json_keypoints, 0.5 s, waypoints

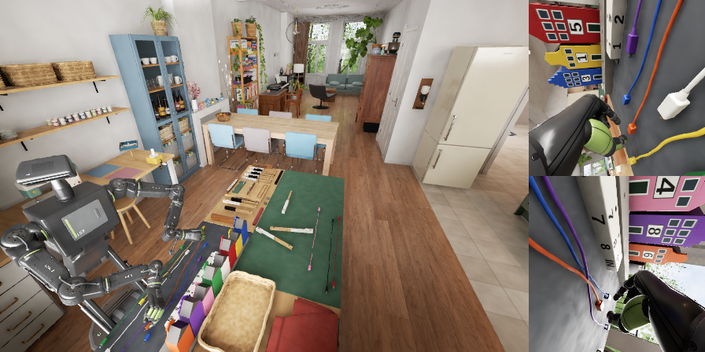R 555 -132 39, -9 -79 -61, 99 -12 1, 11, tips 15 28 124, 15 65 125, 6 44 74, -10 40 66, -21 39 60. L 435 377 37, -16 76 -63, -98 -21 -1, 11, tips 15 -28 125, 15 -65 126, 6 -44 75, -10 -40 66, -21 -39 60. Base. Camera 1247 -374 1077, -37 78 -51, 91 42 -2
{"right": {"points": [565.5, -37.3, 112.1, 539.3, -129.7, 38.5, 569.9, -133.4, 38.7], "thumb": [14.8, 28.4, 124.2], "index": [15.2, 64.7, 125.5], "middle": [6.3, 43.8, 74.0], "ring": [-10.0, 40.4, 66.0], "little": [-21.3, 39.1, 59.5]}, "left": {"points": [454.4, 285.3, 112.7, 419.5, 373.2, 37.1, 450.1, 379.9, 37.3], "thumb": [14.7, -28.1, 124.6], "index": [15.3, -65.1, 125.6], "middle": [6.2, -43.7, 74.8], "ring": [-9.9, -40.0, 65.9], "little": [-21.4, -38.9, 60.0]}, "base": [0.0, 0.0, 0.000]}

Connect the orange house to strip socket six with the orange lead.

{"right": {"points": [562.1, -42.4, 81.1, 537.3, -135.3, 7.7, 567.7, -138.7, 8.1], "thumb": [14.8, 28.5, 124.2], "index": [15.0, 65.2, 125.6], "middle": [6.3, 43.7, 73.9], "ring": [-10.1, 40.4, 66.0], "little": [-21.4, 39.4, 59.6]}, "left": {"points": [455.1, 292.1, 85.1, 418.9, 379.3, 9.5, 449.5, 386.4, 9.6], "thumb": [14.8, -28.0, 124.6], "index": [15.1, -65.6, 125.7], "middle": [6.2, -43.6, 74.8], "ring": [-9.9, -40.0, 65.7], "little": [-21.2, -38.9, 60.1]}}
